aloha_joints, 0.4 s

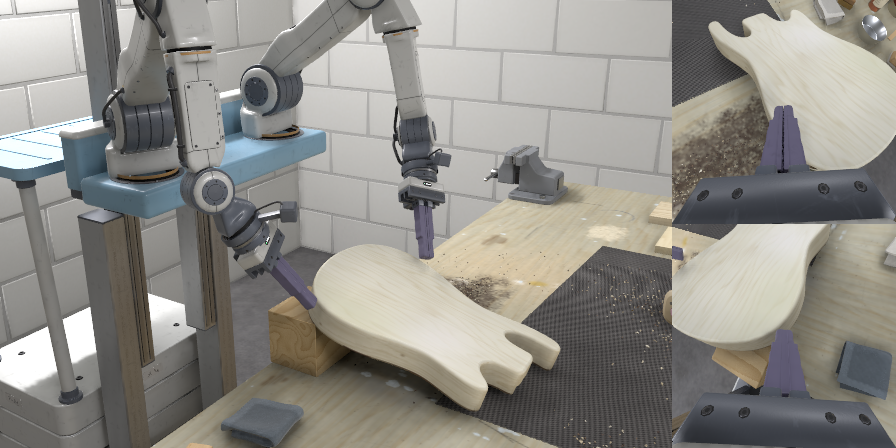R joints 27 39 133 92 35 49, 652 -215 1017, 38 45 -81, 33 -88 -34, 0. L joints 2 43 125 110 36 46, 717 65 1015, 38 -54 -75, -50 -80 32, 0. Torso joints 862. Camera 1295 -1088 1531, -52 78 -34, 83 55 -2
[0.030, 0.757, 2.182, 1.927, 0.622, 0.797, 0.00, 0.463, 0.679, 2.313, 1.603, 0.612, 0.858, 0.00, 0.862]

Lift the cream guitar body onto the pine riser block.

[0.107, 0.820, 1.975, 1.445, 0.618, 1.285, 0.06, 0.451, 0.818, 2.016, 1.269, 0.636, 1.209, 0.00, 0.862]
